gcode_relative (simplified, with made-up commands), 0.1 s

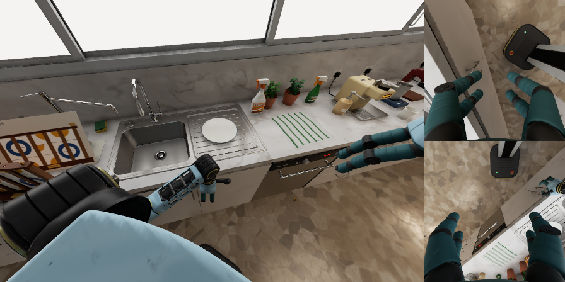R 381 -160 1402, 0 0 -100, 0 100 0, 112, tips 19 -66 131, 19 66 131, -19 66 131, -19 -66 131. L 331 189 981, -1 0 -100, -86 -50 0, 41, tips 18 28 131, 19 -28 131, -19 -28 131, -19 28 131. Base. Head 32 49. Camera 122 40 1630, 56 35 -75, 52 -85 0

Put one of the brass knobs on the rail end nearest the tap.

T1 G91 G1 X-0.2 Y-0.4 Z0.0
T2 G91 G1 X-0.1 Y-0.3 Z0.1 A0.0 B0.0 C0.0 S40.5
M100 (base) 7.1 -6.0 0.2
